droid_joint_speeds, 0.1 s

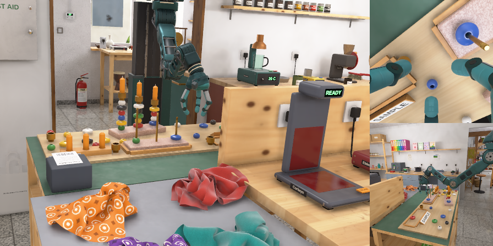R joints 8 43 78 22 -88 149, 637 -40 159, 0 0 -100, -88 -47 0, 56, tips 0 -36 152, 32 18 153, -31 18 153. Torso joints 735. Base. Camera 2080 -699 525, -89 38 -26, 37 92 6

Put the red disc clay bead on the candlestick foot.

[-0.40, -0.02, -0.14, 0.05, 0.05, -0.14, 0.62, 0.000, 0.000, 0.000, 0.000, 0.000, 0.000, 0.000, 0.000, 0.000, 0.000, 0.000, 0.000, 0.00]
